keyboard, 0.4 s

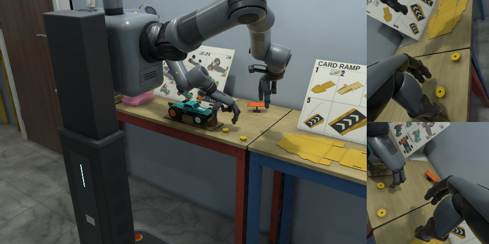R 290 503 1294, -1 100 0, 5 0 100, 60, tips 16 8 123, 27 84 125, 6 84 125, -13 40 67. L 149 621 1389, 1 100 2, -100 1 -4, 58, tips 17 -10 124, 27 -84 125, 6 -84 124, -13 -40 67. Base. Camera 673, -2 41 91, 100 4 0

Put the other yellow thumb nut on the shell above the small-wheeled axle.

L> d1 f25 s10 x29 thumb 0 -15 0 index -1 16 0 middle 0 16 0
